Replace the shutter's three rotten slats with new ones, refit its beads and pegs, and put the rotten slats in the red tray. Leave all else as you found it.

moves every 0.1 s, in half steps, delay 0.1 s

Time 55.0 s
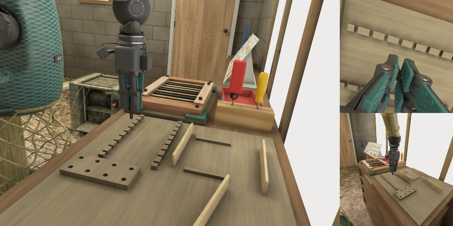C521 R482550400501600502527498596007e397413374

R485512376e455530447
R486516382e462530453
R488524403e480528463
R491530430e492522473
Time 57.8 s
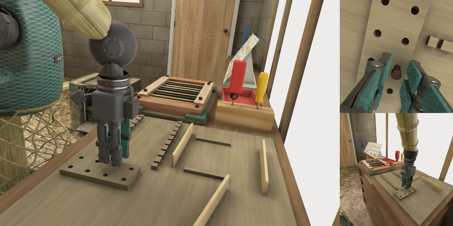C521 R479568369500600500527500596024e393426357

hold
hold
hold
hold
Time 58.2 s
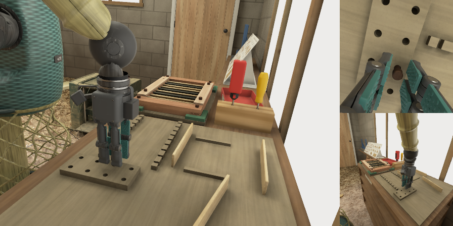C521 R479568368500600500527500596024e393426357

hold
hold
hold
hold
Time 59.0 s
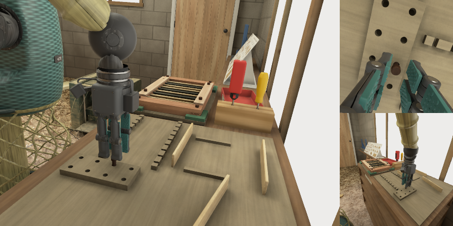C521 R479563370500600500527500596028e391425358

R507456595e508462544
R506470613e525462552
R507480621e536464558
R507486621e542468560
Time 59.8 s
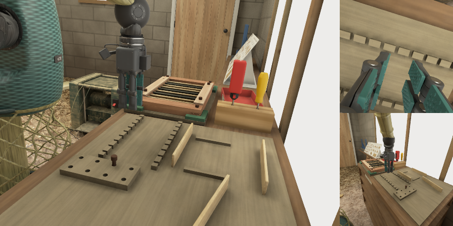C521 R481552417500600499526501596030e402410382

R508490623e541482569
R508490623e539484570
R506490624e538486573
R508490623e537488575
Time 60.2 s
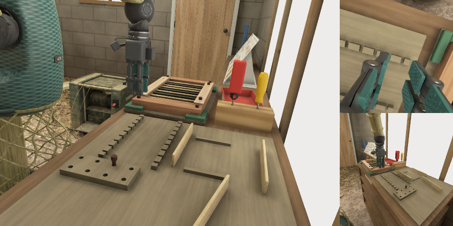C521 R482550444500600499526501596030e411405400

R508492623e535492576
R507494621e535494576
R506498619e535498576
R507504612e536502574
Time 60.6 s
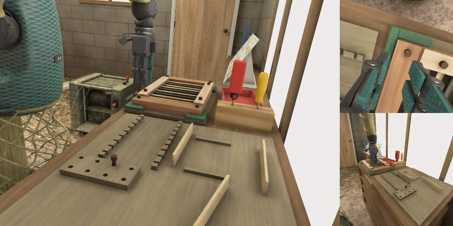C521 R483549470500600499526501597030e419402418

R507518591e537510565
R505528567e534512553
R503520536
hold
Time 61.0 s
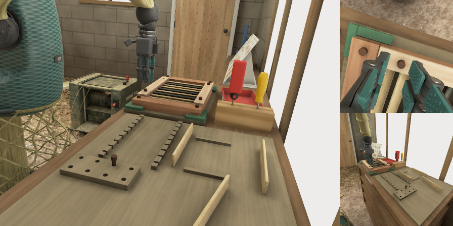C521 R484553488500600499526501596030e427404435

R500500500
hold
hold
hold
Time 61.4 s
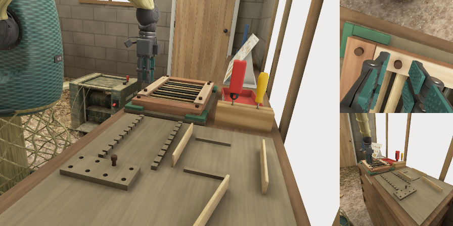C521 R484553488500600500526500596030e428404435

R501524502500500500494
R502546504
R502550506
R501534502
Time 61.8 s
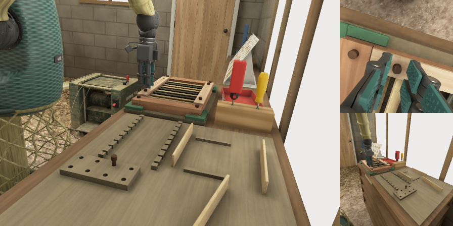C521 R485560489500600500526500597024e431406437

R497518499
hold
hold
R500498500500500500476
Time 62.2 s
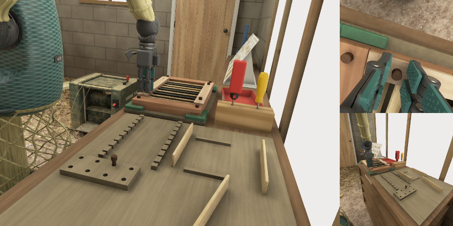C521 R485563489500600500526500596024e434408440

hold
hold
hold
hold
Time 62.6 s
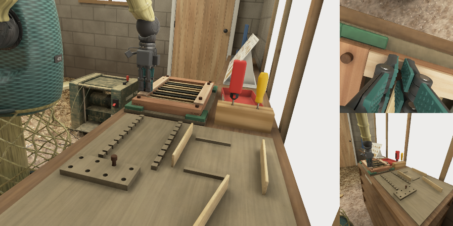C521 R485563488500600500526500597008e434407440

hold
R500496500500454500500e514514457
R500494500500408500500
R501492497502392499500e529538402
R502490499502390499500e529544400
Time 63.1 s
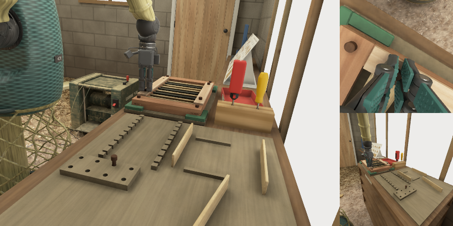C521 R484563489500600499493501600008e437410432

R500492500500390500500e528548409
R500494500500388500500e527552416
R500494500500388500500e527554421
R500494500500390500500
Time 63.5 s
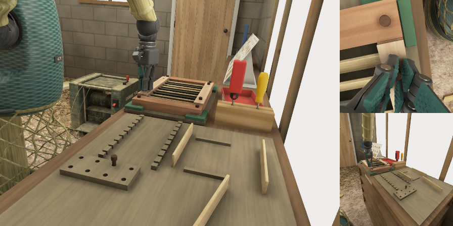C521 R485562489500600500421500561007e443420413

R500496500500390500500e522554436
R500496500500404500500
R499496498500482500500e501508487
R500494500500566500500
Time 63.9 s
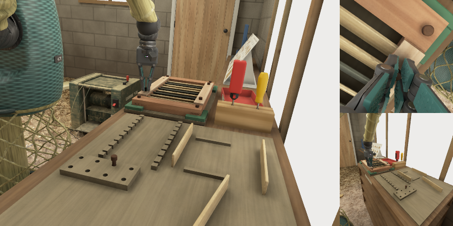C521 R485561489500600500401500487007e448432399

R498494501497604499500e476444556
R499494503497612499500
R498494501500612500500
R500494500500612500500e467446573
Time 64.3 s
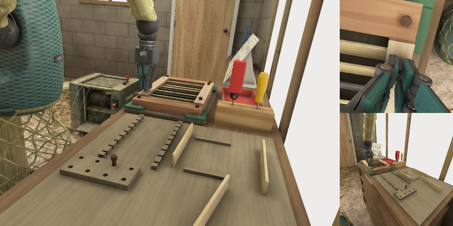C521 R485561489500600500412500548007e444423409

R498494501500612500500
R499494503500612500500
R499496503500612500500e466458587
R501496502498602501500
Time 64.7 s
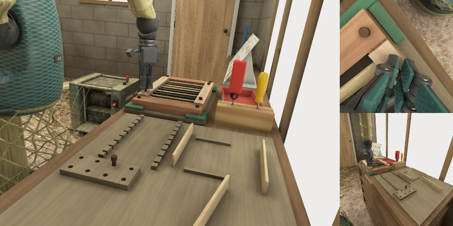C521 R485560489500600500477500597007e437411426

R500498500500564500500
hold
hold
hold
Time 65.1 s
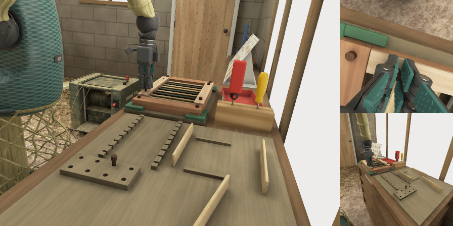C521 R485560489501600500527500596007e432406438

R500474500
R499450494
R500440465500500500500e459482441
R502450429e459486420
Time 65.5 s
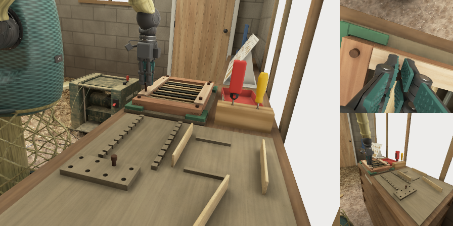C521 R485555488500600500526500596007e429404435

R504470398e461494410
R504488383e463502409
R504498378e467508414
R505502376e467510419
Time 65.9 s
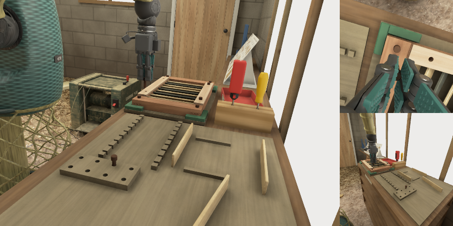C521 R485547468500600501526499596007e420403415

R502506375e468514420
R502508375e466516423
R505508376e465518426
R505508376e464522428
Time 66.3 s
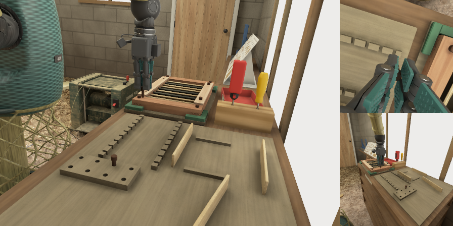C521 R486548441500600501526499596007e413407396

R504508374e463524429
R504506374e462526432
R504506374e461528436
R505506376e463530440
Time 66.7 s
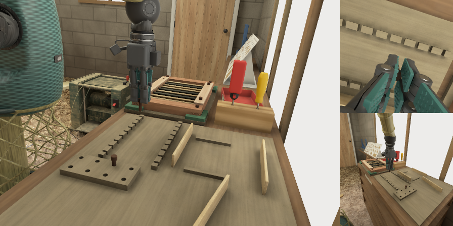C521 R487550414500600501526499596007e404413379

R505508376e466530441
R505510376e470532446
R504514378e474534450
R503518387e481536456
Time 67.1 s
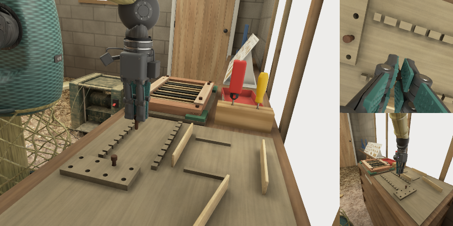C521 R488552387500600501526499596007e396420364

R502528410e494532466
R504536435e505528476
R503524466
R502506490
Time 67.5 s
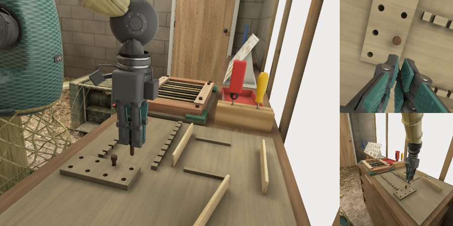C521 R488558367500600501526499596007e393428355

hold
hold
hold
hold
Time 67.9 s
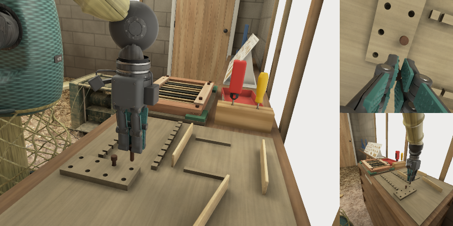C521 R489559366500600500526500596007e394428355

R499516503
R499530503
R500532500
R500524500
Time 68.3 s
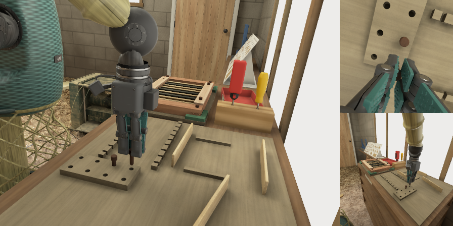C521 R489562366500600500526500597007e396429355

R499520503
R501518502e510510493
R501510502
R500502500
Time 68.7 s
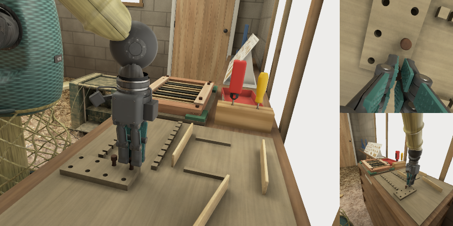C521 R489567366500600500526500597007e399431355

hold
hold
R500500500500502500516
hold
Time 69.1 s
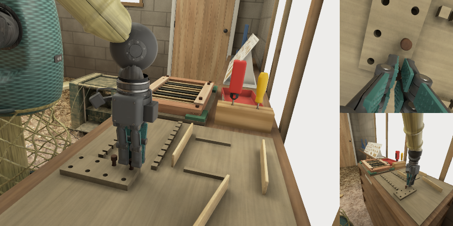C521 R489568366500600500526500597007e399431354

R500500500500500500500
hold
hold
hold
